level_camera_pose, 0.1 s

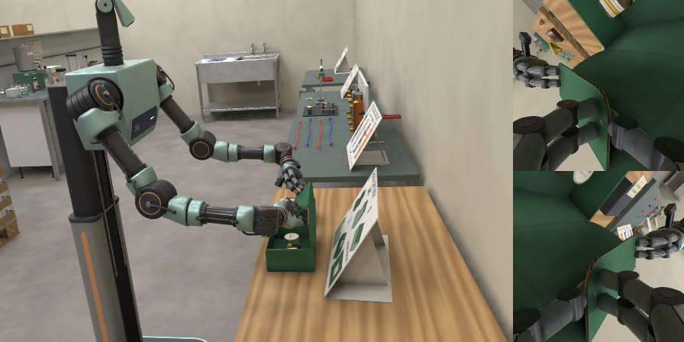R 83 617 1386, 42 30 85, -59 -63 51, 0, tips 0 -11 145, 12 6 146, -12 5 145. L 108 618 1567, 19 30 -93, 70 63 34, 0, tips 0 10 146, 12 -7 146, -12 -6 145. Base. Camera 1599, -2 32 95, 100 7 0
R521654597542530585441437551000t500500500i500500500m500500500 L527655642519530407570563534000t500500500i500500500m500500500 B500500500

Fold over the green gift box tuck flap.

R521655596543531585441439552000t500520489i500485492m500489495 L527655642519531407570562535000t500478487i500515493m500512495
